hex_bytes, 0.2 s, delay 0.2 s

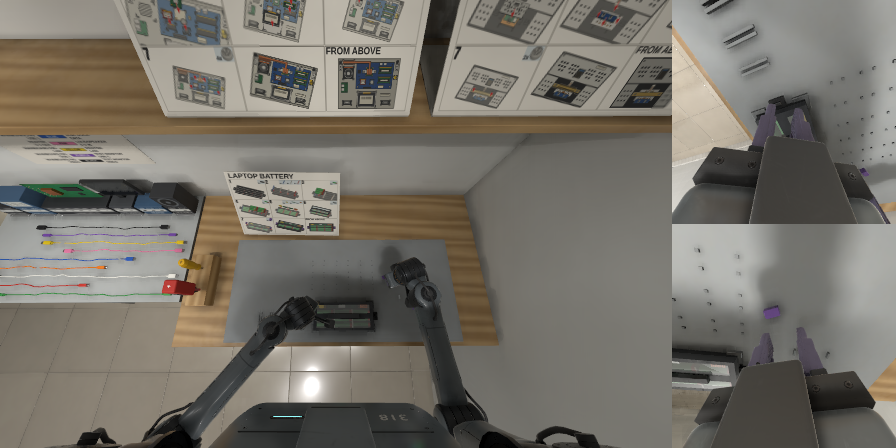R 223 882 110, 1 100 0, 95 -1 32, 36. L -100 869 -4, 0 100 0, 52 0 85, 25. Base. Head 0 69. Camera 948, 0 93 36, 100 0 0

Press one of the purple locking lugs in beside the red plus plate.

8297F08367EB8007BD9E59DC65F7FA812801AFDBB8800800800800800
